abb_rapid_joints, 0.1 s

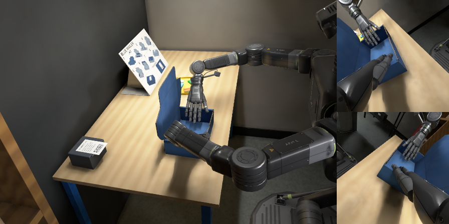R joints 86 35 -85 65 116 -75 -66, 555 -173 833, -8 -5 -100, -2 100 -5, 32, tips 60 103 73, 26 143 97, 5 155 100, -17 145 98, -40 120 88. L joints 89 37 -92 74 116 -65 -55, 539 149 824, -8 7 -99, -8 99 8, 29, tips 55 -104 75, 27 -143 97, 4 -154 102, -18 -145 97, -40 -123 86. Torso joints 224. Base. Camera 328 971 1649, 27 -78 -57, -96 -27 -9
T_ROB_R: MoveAbsJ [86.3,35.4,-84.9,64.6,116.0,-74.7,-66.0], vmax, fine, tool0;
T_ROB_R: g_MoveTo 31.5;
T_ROB_R: Set_thumb [59.5,102.9,73.2];
T_ROB_R: Set_index [26.4,143.5,96.6];
T_ROB_R: Set_middle [4.6,155.4,100.1];
T_ROB_R: Set_ring [-17.4,144.5,97.7];
T_ROB_R: Set_little [-40.3,120.0,87.8];
T_ROB_L: MoveAbsJ [89.4,36.8,-92.4,73.7,115.7,-65.2,-55.2], vmax, fine, tool0;
T_ROB_L: g_MoveTo 29.3;
T_ROB_L: Set_thumb [54.6,-104.0,74.5];
T_ROB_L: Set_index [26.5,-143.2,96.9];
T_ROB_L: Set_middle [4.2,-153.5,102.0];
T_ROB_L: Set_ring [-17.6,-144.9,97.4];
T_ROB_L: Set_little [-39.9,-122.7,85.5];
Set_torso [223.5];
Set_base [0.0,0.0,0.0];

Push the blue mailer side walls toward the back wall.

T_ROB_R: MoveAbsJ [86.6,31.2,-85.6,55.1,115.1,-75.9,-69.5], vmax, fine, tool0;
T_ROB_R: g_MoveTo 33.8;
T_ROB_R: Set_thumb [47.5,100.9,83.2];
T_ROB_R: Set_index [26.3,142.7,97.2];
T_ROB_R: Set_middle [4.6,155.6,100.0];
T_ROB_R: Set_ring [-17.5,144.5,97.8];
T_ROB_R: Set_little [-40.1,122.5,85.3];
T_ROB_L: MoveAbsJ [88.5,30.6,-90.9,60.6,116.9,-69.5,-62.2], vmax, fine, tool0;
T_ROB_L: g_MoveTo 28.6;
T_ROB_L: Set_thumb [49.6,-105.0,76.5];
T_ROB_L: Set_index [26.9,-144.0,96.7];
T_ROB_L: Set_middle [4.2,-153.0,101.8];
T_ROB_L: Set_ring [-17.5,-144.0,97.9];
T_ROB_L: Set_little [-39.9,-122.9,84.8];
